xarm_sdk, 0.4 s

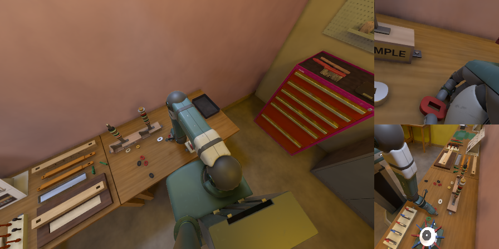R 524 114 -4, 12 37 -92, 96 -29 0, 13, tips 19 26 107, 18 65 108, 6 43 69. Base. Camera 5 150 978, 51 -18 -84, -33 -94 0
arm.set_servo_cartesian([524.2, 113.7, -3.7, 179.7, -22.7, 73.1])
arm.set_gripper_position(112)
arm.move_thumb(18.6, 26.3, 106.7)
arm.move_index(17.6, 64.6, 108.0)
arm.move_middle(6.5, 43.3, 68.6)
base.move(0.0, 0.0, 0.0)

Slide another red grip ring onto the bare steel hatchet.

arm.set_servo_cartesian([522.9, 122.8, 20.4, 180.3, -17.4, 79.5])
arm.set_gripper_position(87)
arm.move_thumb(17.2, 27.2, 105.9)
arm.move_index(18.5, 61.3, 107.0)
arm.move_middle(6.5, 43.3, 68.8)
base.move(0.1, 0.0, 0.0)
